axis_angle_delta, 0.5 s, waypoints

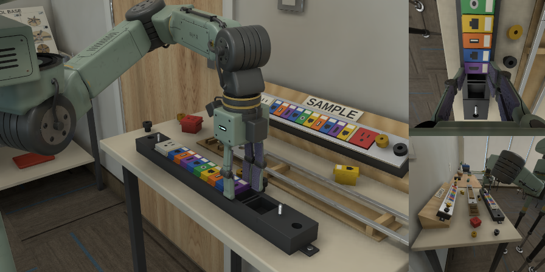R 502 -240 50, 1 0 -100, 100 1 1, 44. Base. Camera 51 -738 438, 55 73 -40, 80 -60 -2

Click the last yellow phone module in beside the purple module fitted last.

position: 0.1 -0.1 0.4; rotation: -0.41 0.90 -0.12 0.2; gripper: 5.4
base: 0.0 0.0 0.0
